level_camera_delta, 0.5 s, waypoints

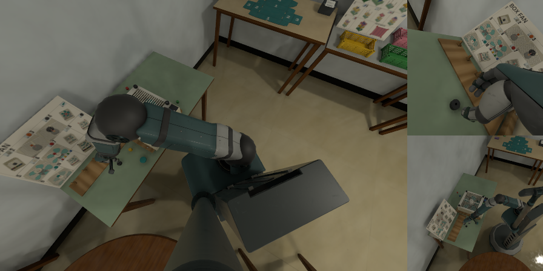R -498 744 142, 0 100 0, -100 0 6, 33, tips 15 23 124, 24 71 125, 6 71 125. Base. Camera 1573, 0 93 36, 100 0 0

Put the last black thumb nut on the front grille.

R489574498500500500499t500500500i500500500m500500500 B500500500
